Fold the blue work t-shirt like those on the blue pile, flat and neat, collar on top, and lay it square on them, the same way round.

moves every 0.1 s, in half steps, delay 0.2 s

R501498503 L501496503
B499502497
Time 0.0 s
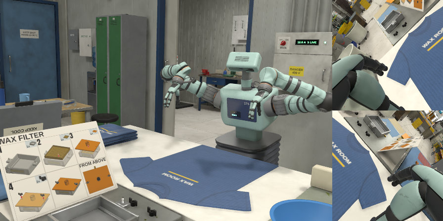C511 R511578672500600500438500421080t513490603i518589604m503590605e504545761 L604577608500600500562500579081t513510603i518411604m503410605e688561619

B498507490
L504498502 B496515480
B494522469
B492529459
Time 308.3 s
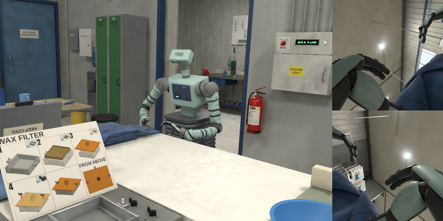C511 R466650845493529405528409470066t513500604i518579606m504579605e455639963 L499650811406529481533591476066t513500604i518421605m503421605e602655859

hold
hold
hold
hold
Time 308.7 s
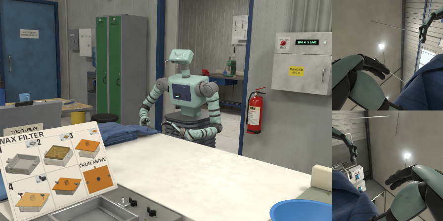C511 R466650845493529405528409470066t513500604i518579606m504579605e455639963 L499650811406529481533591476066t513500604i518421605m503421605e602655859

hold
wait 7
R500504504499500502500 L505504503499500502500
R499512506498500504500 L508512502497500503500
R498520508495500506500 L510520502494500504500
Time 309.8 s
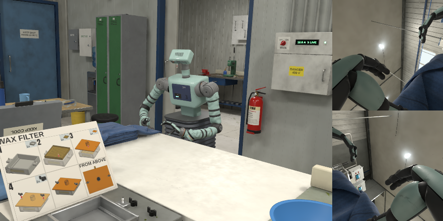C511 R466650845493529405528409470066t513500604i518579606m504579605e455639963 L499650811406529481533591476066t513500604i518421605m503421605e602655859

R498526508492500507500 L513526501493500506500
R498534510492498507500 L513532501491500509500
R498538510490498507500 L513536501491500509500
R498538508490500508500 L512536503490500508500
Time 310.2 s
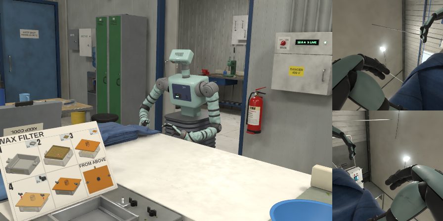C511 R465654846491525404531409473066t513500604i518579606m504579605e455640963 L501654811405525480530591473066t513500604i518421605m503421605e600655862

R499534506491500511500 L510534502490502508500
R499530506491500509500 L506530501490502508500
R500528504490500508500 L504528500490500508500
R501526503490500508500 L504524502490500508500
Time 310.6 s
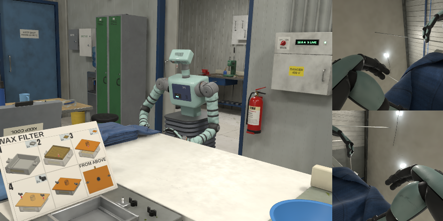C511 R465664848491516402538410482066t513500604i518579606m504579605e457642958 L504663811404515479522591465066t513500604i518421605m503421605e596656862

R501520503491500509500 L504518502490500508500
R502516501491500509500 L502514501491500509500
R500512500490500508500 L500512500491500509500
R499508493490500508500 L495508496490500507500
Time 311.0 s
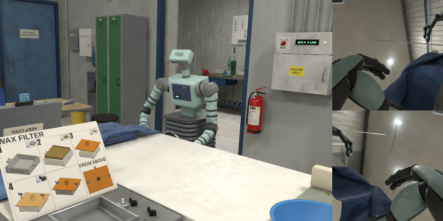C511 R465669849490509401543411488066t513500604i518579606m504579605e458644955 L504668811403508478517589458066t513500604i518421605m503421605e593656860

R494506484491500509500 L486506491490500507500
R490506473491500509500 L474506486492500507500
R487504466492500507500 L464504481492500507500
R486502463493500506500 L464502481492500507500
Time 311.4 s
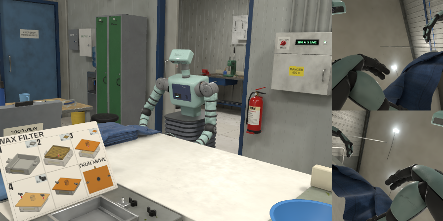C511 R463671846490499400550414496066t513500604i518579606m504579605e459647946 L502671810403499477511587451066t513500604i518421605m503421605e586656854

R487500466495500506500 L467498485493500506500
R492498474496502505500 L475498488495500502500
R495498482497502503500t500502500i500499500m500498500 L484496492497500501500t500498500i500503500m500502500
R497494492t500504501i500501500m500499500 L494494495t500495500i500505500e480498495
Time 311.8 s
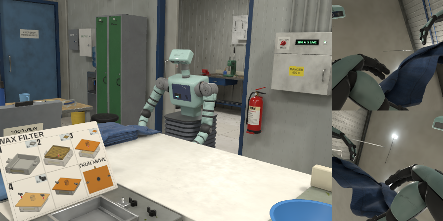C511 R460672838490494401554416500066t513500604i518579606m504579605e459648936 L494671806403493478506584446066t513500604i518421605m503421605e578656847

R496492498t500509501i500497500m500497500 L500494496t500497500m500502500
R497492503t500503500m500496500 L502492496t500496500i500504500m500502500
R499492502t500502500m500495500 L503490499t500491500i500507500m500504500
R499492502t500501500i500497500m500496500 L503490499t500497500i500502500m500505500
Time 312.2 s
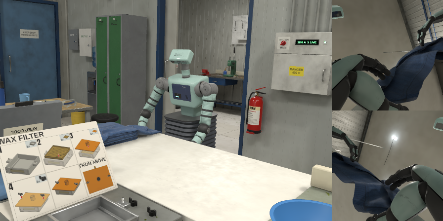C511 R459672836490492401555416501061t513504605i518578606m504577605e459647935 L492671805403492478506584446060t513497604i518425605m503423605e576655847

R498490504t500503500m500495500 L503492499t500495500i500504500m500502500
R497490503i500497500 L503492499t500499500i500501500m500502500
R497492501i500497500m500495500 L503492499t500497500i500503500
R499492502t500503500i500497500 L503492499t500490499i500507500m500504500
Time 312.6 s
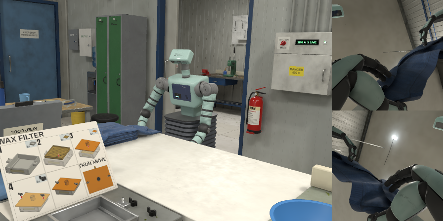C511 R459670837490493401555416501052t513507605i518574606m504571605e458647936 L493669804403493478506584446049t513491604i518431605m503427605e577655847

R498492504i500497500m500496500 L503492499t501483498i500511499m500506499
R498492504t500503500i500496500 L503492499t501481497i500513498m500508499
R497492501t500503500i500494500m500496500 L503492499t501484497i500512498m500509499
R497492501t500504500i500496500 L503494499m500508500
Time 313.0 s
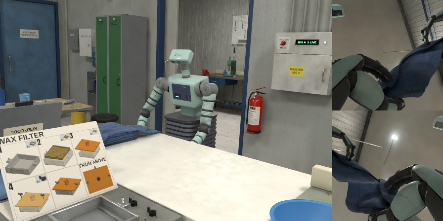C511 R458669837490493401555416501046t513510605i518571606m504567605e458647937 L493668803403493478506584446035t513482604i518437605m503431605e577655848

R498492504i500495500m500495500 L503494499t500496499i500505500m500506500
Rt500504500i500494500 L503492499t500501501i500502501m500504500
R501492503t500505500i500494500m500495500 L503492499
R500492504t500505500i500494500 L504494500t499503502
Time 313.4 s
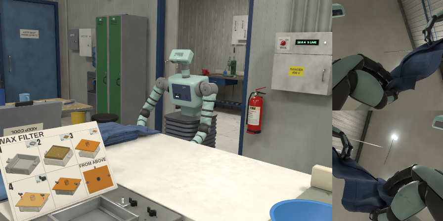C511 R457668837490493401555416501037t513514605i518565606m504562605e457646938 L493668803403493478506584446009t514467601i518449603m504441604e577655848

R498494504t500505500i500494500m500496500 L504494500t499501501m500502500
R498494504t500506500 L503494499499500502500t500499500i500501500m500502500
R500494504t500506499i500495499m500498499 L503494499t500497499i500502500m500503500
R500494504t501513496i500491497m500495498 L504494500t501492497i500506498m500504499
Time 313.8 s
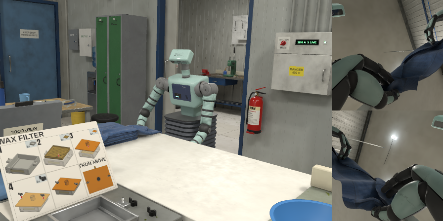C511 R457668838490493401555416501026t513519605i518557606m504557605e457646939 L494667803403493478506584446010t513470603i518450604m504443604e578656848

R500492504t501518494i500487496m500492498 L504494502t501490496i500507497m500505499
Rt501516494 L504494502t501490497i499507498m500504499
R502494505t501510497 L504494500t501491497
R502494505i499493498m500497499 Lt501490497i499508498m500503500
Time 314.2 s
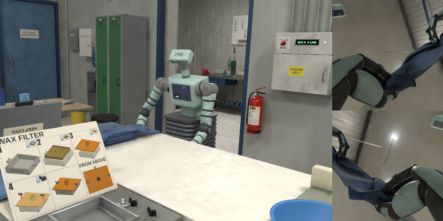C511 R456667839490493401555416501005t514532602i518547603m504552604e456646940 L494666803403492478506584446003t514466602i518453603m504448604e578656848

R500494504t501509497i499492497m500496499 L502494501t501489496i500509497
Rt501510496i499491497 L502494501m500504499
Rt501511496m500496499 Lt501488495i500510496m500504499
Ri499490497m500496499
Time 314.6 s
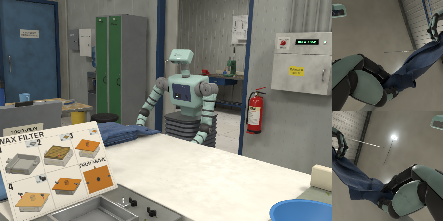C511 R456666839490493401555416501001t514534602i518547604m504548604e456646941 L494666802403492478505584446002t514465602i517452604m504449604e579656848

L502498501m500504499
R502498501t501512495i500489496m500495498 Li499511496
Rt501513495 L503498499t501487495
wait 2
Lm500504498
